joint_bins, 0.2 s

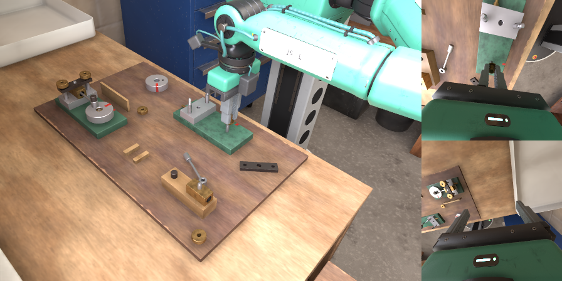R joints 114 58 -94 96 -75 105 -141, 574 -367 284, 0 0 -100, 0 -100 0, 110. L joints 88 45 -91 132 87 -89 2, 410 151 75, 0 0 -100, -100 -9 0, 13. Torso joints 533. Camera 849 528 518, -53 -52 -67, -73 68 5

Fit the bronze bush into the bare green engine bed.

128 128 128 128 128 128 128 255 127 126 127 126 127 127 128 0 128
